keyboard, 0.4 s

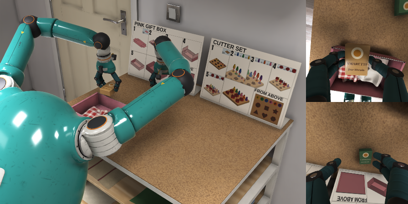R 57 779 1384, 7 98 21, -95 0 30, 77, tips 0 -48 145, 12 46 146, -12 46 147. L -195 771 1370, 7 99 13, 88 0 -47, 50, tips 0 34 145, 12 -34 146, -12 -34 146. Base. Camera 897, 0 53 85, 100 0 0

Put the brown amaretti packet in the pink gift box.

R> a9 f15 w32 L> a37 f9 s45 e5 x15
